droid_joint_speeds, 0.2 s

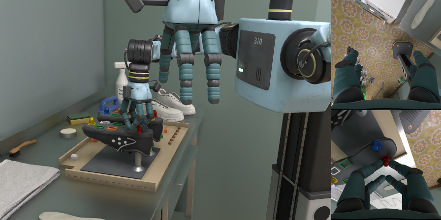R joints 75 39 -79 113 77 -92 -52, 430 -95 1079, 6 5 -100, -56 83 0, 9, tips 19 -12 131, 19 13 131, -19 6 128, -19 -8 129. L joints -11 129 20 93 -52 93 -75, 430 389 1311, 0 0 -100, 0 -100 0, 112, tips 19 66 131, 19 -66 131, -19 -66 131, -19 66 131. Torso joints 839. Base. Camera 574 853 1413, -23 -93 -28, -97 23 3

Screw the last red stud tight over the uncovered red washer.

[-0.06, -0.02, 0.06, 0.00, -0.11, -0.18, 1.88, 1.00, 0.000, 0.000, 0.000, 0.000, 0.000, 0.000, 0.000, 0.000, 0.000, 0.000, 0.000, 0.000, 0.00, 0.00, 0.00, 0.00, 0.00, 0.00, 0.00, 0.00, 0.000, 0.000, 0.000, 0.000, 0.000, 0.000, 0.000, 0.000, 0.000, 0.000, 0.000, 0.000, 0.000, 0.000, 0.000, 0.00]
